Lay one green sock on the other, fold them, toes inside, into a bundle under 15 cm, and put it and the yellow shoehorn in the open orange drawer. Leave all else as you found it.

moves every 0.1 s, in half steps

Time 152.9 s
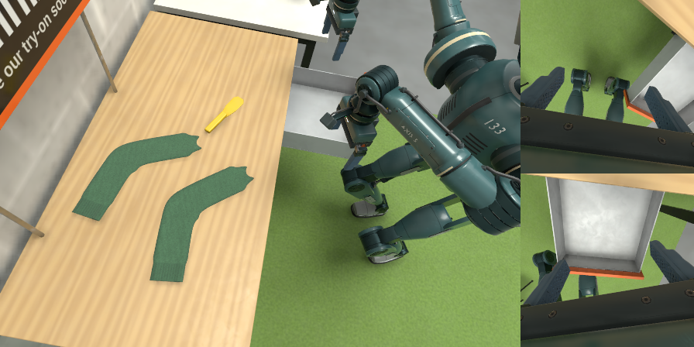C561 R567666459500600500484500599110e629610501 L563662362499600501483499599110e612619306

hold
B501501500
B502505499
B504510499
B506515498
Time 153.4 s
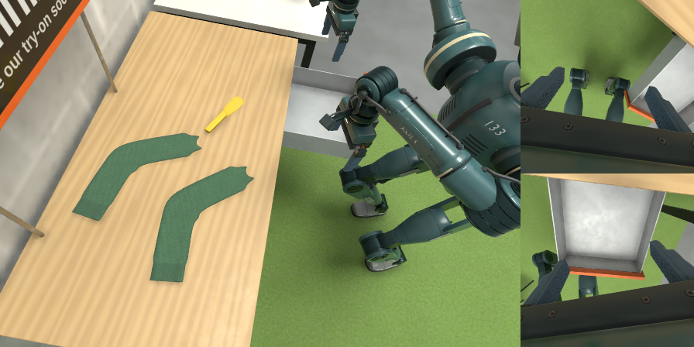C561 R567666458500600500484500599110e629610499 L562662360499600500483500599110e611619305

B508519498
B510524497
B512528497
B513531497
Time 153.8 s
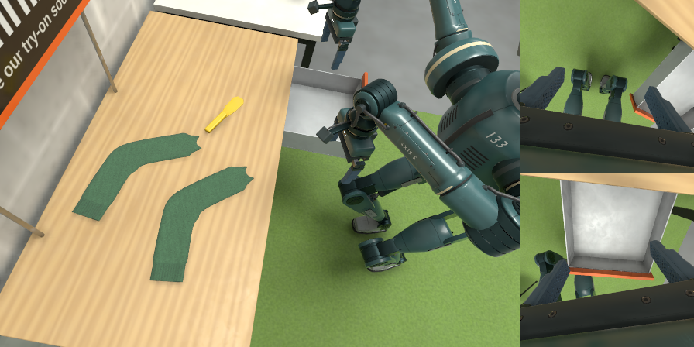C561 R565666448500600500485500599110e628610489 L559662351499600500484499599110e608619295

B514533497
B515536496
B516537495
B517539495
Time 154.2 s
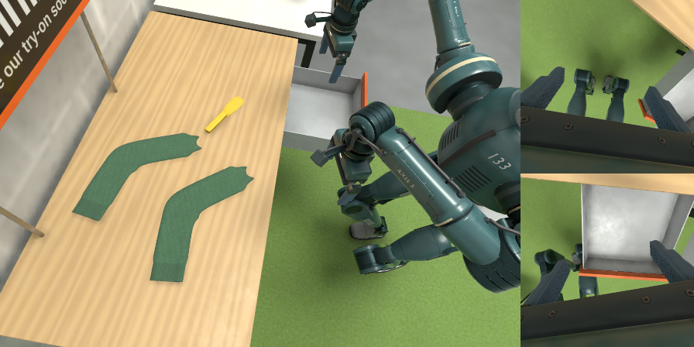C561 R562666434500600500486500599110e625610474 L555662337499600500485499599110e604619280

B517539496
B517539496
B516537496
B515536496
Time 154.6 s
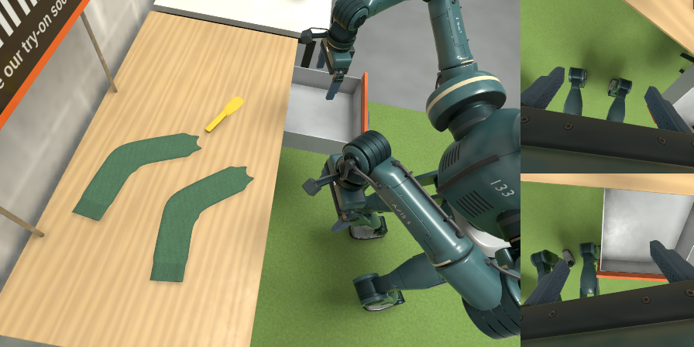C561 R558666418500600500487500599110e622610458 L550662321499600501486499599110e598619264

B514534496
B513531496
B512527497
B510524497
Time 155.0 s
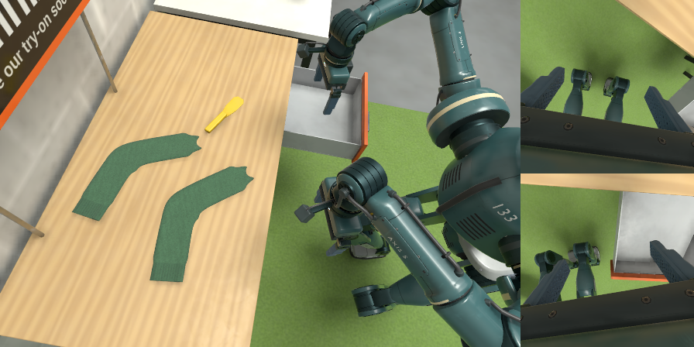C561 R555666406500600500488500599110e619610445 L546662309499600501487499599110e593619251

B508520498
B506515498
B505510499
hold
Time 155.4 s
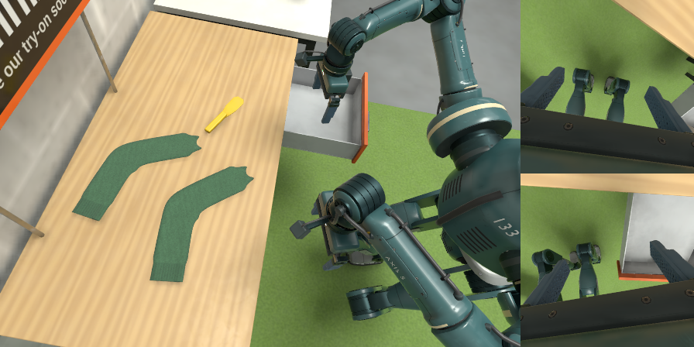C561 R554666399500600500489500599110e618610438 L544662302499600501488499599110e591619244

B504502498
B510501491
B520502481
B531503471
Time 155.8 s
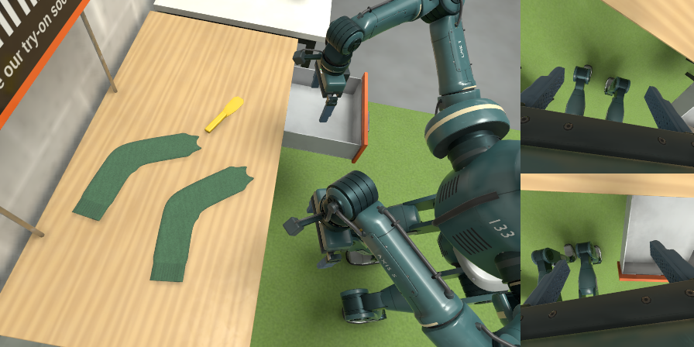C561 R552665401500600500491500600110e617610438 L540662304499600501490499600110e585619245

B541504463
B550505456
B556505449
B562505443
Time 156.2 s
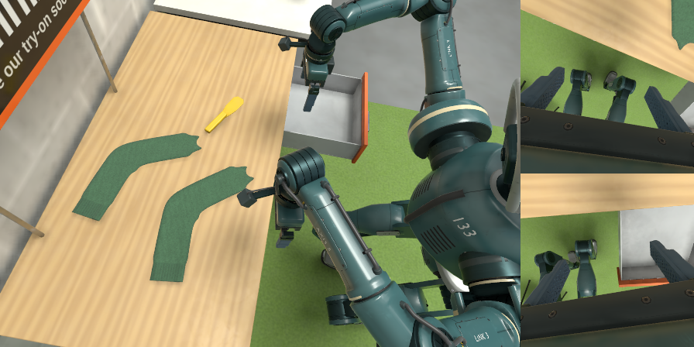C561 R543666410500600500503500600110e612610439 L519662316499600501503499600110e557619252

B567505439
B570505438
B571505436
B570505436
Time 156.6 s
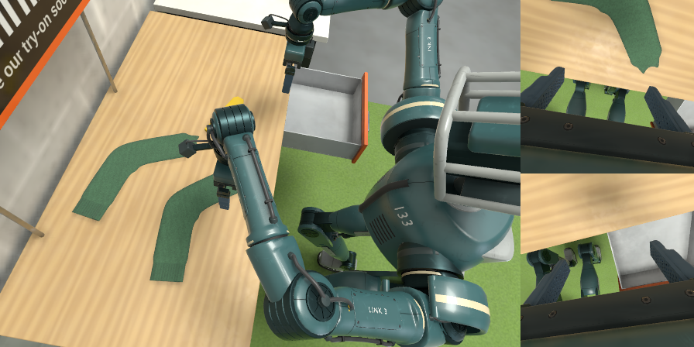C561 R533666424500600500519500598110e605610442 L495662334500600501518499598110e517619267

B568505437
B565505441
B559504447
B553504452
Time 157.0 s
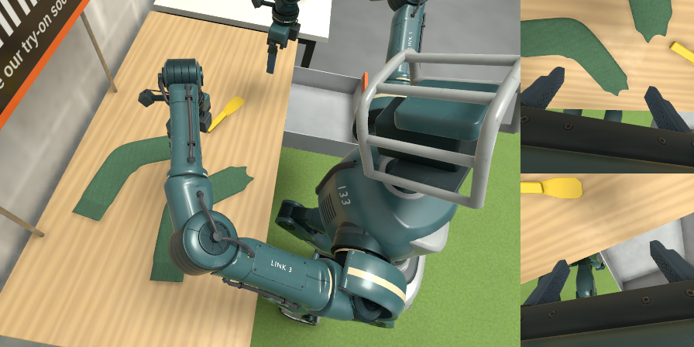C561 R525666443500600500538500592110e599610445 L469662362500600501537499593110e482619289

B544504459
B535504467
B526503476
B516502486
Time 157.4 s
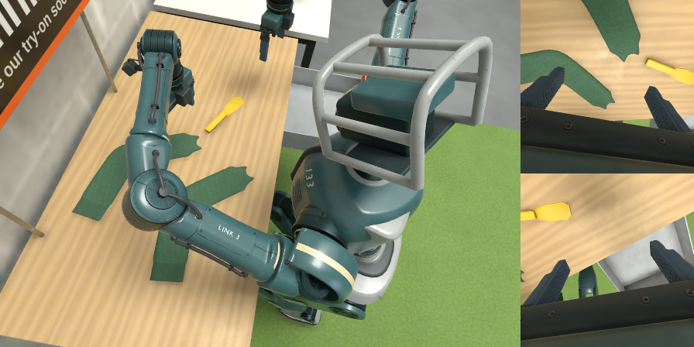C561 R522666453500600500547500588110e597610448 L459662378500600501546499589110e465619304

hold
hold
hold
hold
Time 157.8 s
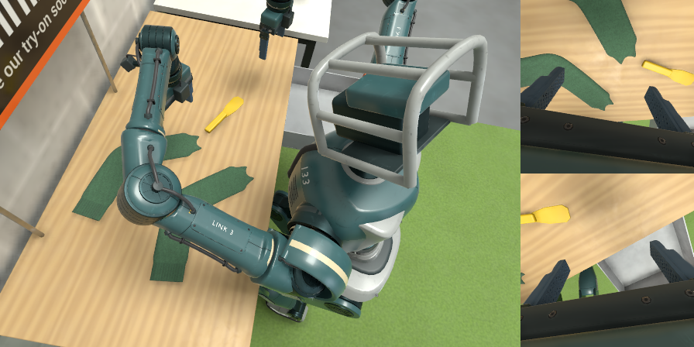C561 R522666453500600500548500588110e596610448 L458662380500600501547499588110e463619306

hold
hold
R500500500500500500493 L479512484500498500494
R500500500500500500485 L456524468500498500485
